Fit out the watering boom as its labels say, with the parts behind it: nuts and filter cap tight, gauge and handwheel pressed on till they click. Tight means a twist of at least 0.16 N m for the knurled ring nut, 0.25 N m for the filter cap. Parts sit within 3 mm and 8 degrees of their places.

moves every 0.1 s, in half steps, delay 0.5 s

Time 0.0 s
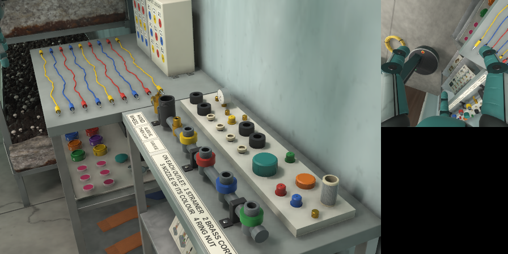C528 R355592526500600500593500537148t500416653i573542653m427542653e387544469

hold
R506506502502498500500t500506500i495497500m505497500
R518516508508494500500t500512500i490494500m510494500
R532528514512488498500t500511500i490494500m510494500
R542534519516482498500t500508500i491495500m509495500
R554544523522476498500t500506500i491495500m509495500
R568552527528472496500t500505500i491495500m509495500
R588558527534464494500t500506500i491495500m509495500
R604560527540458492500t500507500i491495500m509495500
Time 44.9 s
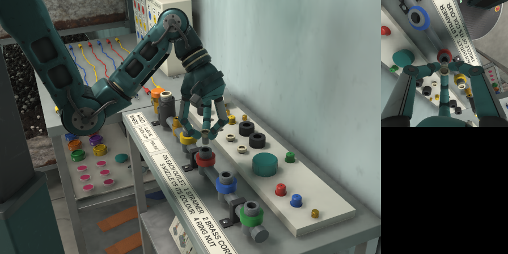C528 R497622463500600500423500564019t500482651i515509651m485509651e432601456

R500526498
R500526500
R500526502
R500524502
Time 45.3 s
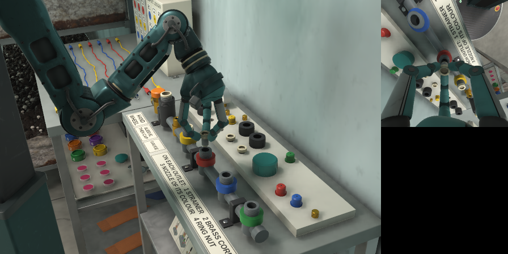C528 R497623463500600500424500565019t500482651i515509651m485509651e432601455

R500520502
R500514502
R500508500
hold
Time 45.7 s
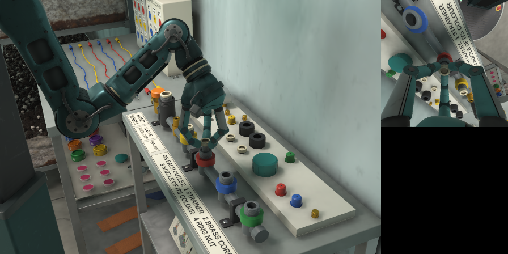C528 R497628463500600500424500565019t500482651i515509651m485509651e429602454

hold
Rt500505498i493496497m507496497
Rt500499500i499500500m501500500
Ri501500500m499500500
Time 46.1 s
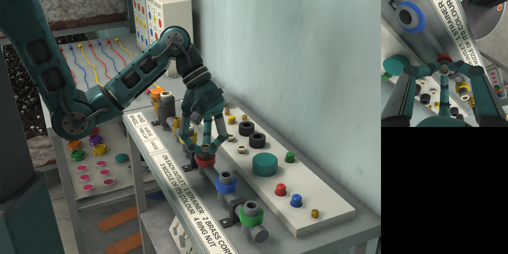C528 R497631463500600500424500565019t500482651i515509651m485509651e428602454

R500504500500498500500t500499500i501501500m499501500
Rt500498500i502501500m498501500
R500500500t500497500i502501500m498501500
R500492500t500497500i502501500m498501500
R502482504500502502500i502501500m498501500
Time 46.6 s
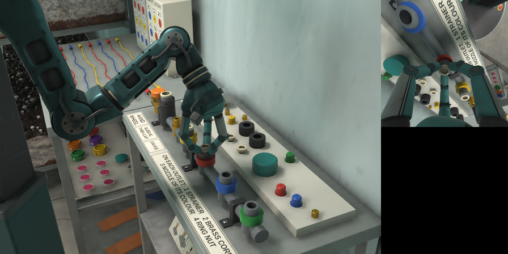C528 R497631463500600500424500565021t500480652i516509651m484509652e428602454

R510474518i502501500
R520476538500502500500t500499501i502501501m498501501
R533492562i502501501
R545510583500502500500m498501501
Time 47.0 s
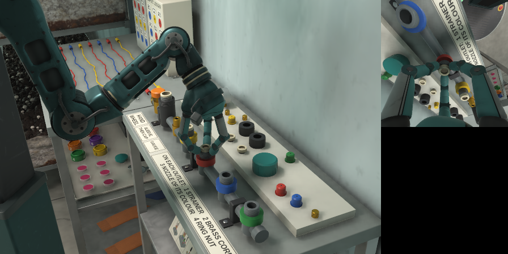C528 R497631463500600500424500564026t500478652i518510651m482511651e428602454

R551524595500504500500t500499500
R549530593500504500500i501501500
R541530581
R533526564500502498500
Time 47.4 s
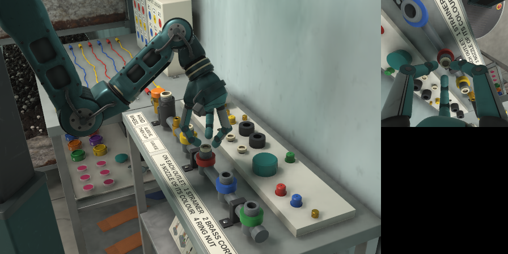C528 R500626468500600500424500565031t500476652i520512652m480512652e434600458

R523522544
R516520530
R508516516
R504510508
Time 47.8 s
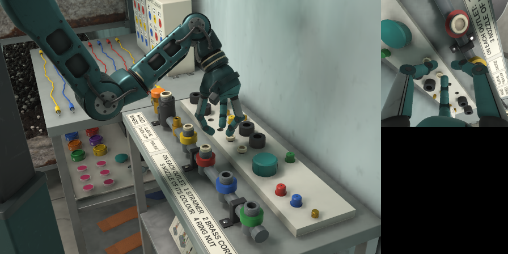C528 R510631487499600499426500567033t500475653i521512652m478512653e444595468

hold
hold
hold
R500512500
